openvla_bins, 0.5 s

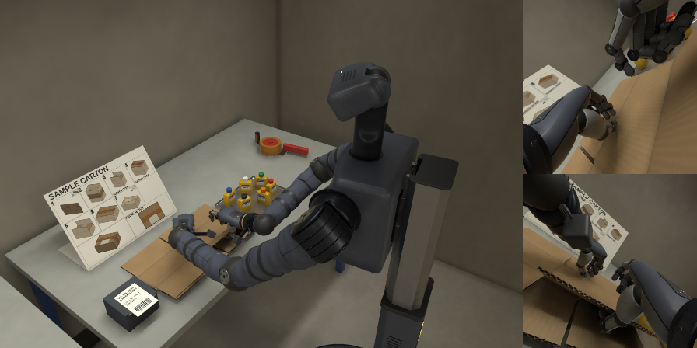R -155 197 1584, -43 51 74, -67 -73 12, 41, tips 15 8 113, 15 83 114, 6 44 74, -10 40 66, -22 39 59. L -262 217 1630, -2 51 86, 9 86 -51, 7, tips 14 -37 123, 21 -60 125, 4 -59 125, -12 -60 122, -28 -62 109. Base. Camera 1088, -2 -84 -54

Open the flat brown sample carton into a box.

119 114 125 128 128 128 140 129 120 135 129 138 133 128 128 128 128 128 128 128 128 128 128 128 128 128 128 128 90 129 130 128 128 128 128 128 128 128 128 128 128 128 128 128 128 128 128
